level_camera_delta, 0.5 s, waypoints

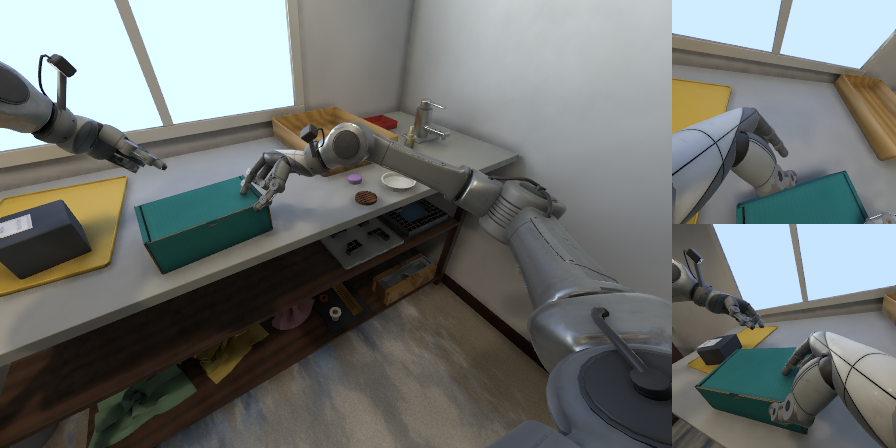R -175 302 474, -64 64 -43, -61 -7 79, 29, tips 13 19 134, 17 81 135, 7 47 76, -11 44 67. L -374 253 524, 73 66 16, 51 -37 -77, 12, tips 15 -31 134, 16 -71 135, 7 -47 80, -11 -43 71. Base. Head -22 38. Camera 392, 0 62 78, 100 0 0

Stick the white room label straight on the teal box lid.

R510460530500500500499t500501499i500500500m500501501r500499503 L454456420533501518501t500501500i500500500m500500500r500499499 B500500500
